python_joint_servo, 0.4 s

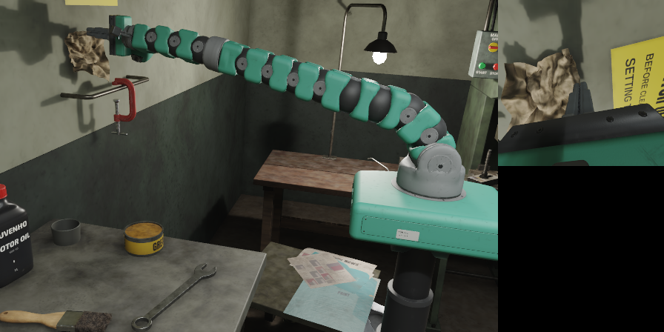R joints -94 26 5 0 16 3 72, 93 996 1427, 7 100 5, 0 -5 100, 1. Torso joints 481. Camera -1177 220 1526, 92 20 -33, 23 -97 5
arm.servo_j([-1.638, 0.452, 0.087, 0.009, 0.285, 0.046, 1.255])
arm.gripper.move(0.001)
torso.move(0.481)

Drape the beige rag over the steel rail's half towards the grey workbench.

arm.servo_j([-1.633, 0.452, 0.081, 0.011, 0.216, 0.039, 1.325])
arm.gripper.move(0.000)
